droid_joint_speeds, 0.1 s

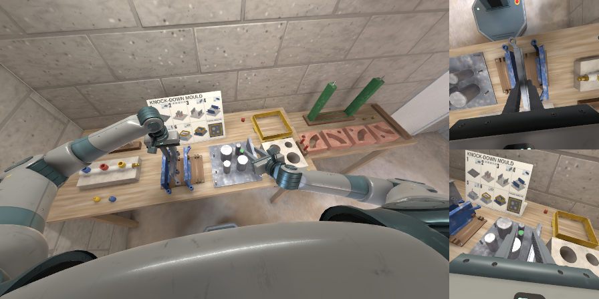R joints 16 54 -64 136 -15 -63 -111, 491 -201 989, 80 21 -57, 26 -97 0, 43. L joints 54 39 -71 113 63 -96 67, 521 183 982, 0 0 -100, 0 100 0, 18. Torso joints 906. Base. Head -9 57. Camera 124 -10 1617, 53 -8 -84, -15 -99 0

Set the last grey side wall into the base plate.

[0.00, 0.00, 0.00, 0.00, 0.00, 0.00, 0.00, 0.67, 0.13, -0.10, -0.08, -0.01, 0.09, -0.04, -0.57, 1.00, 0.000, 0.000, 0.000, 0.00, 0.00, 0.00]
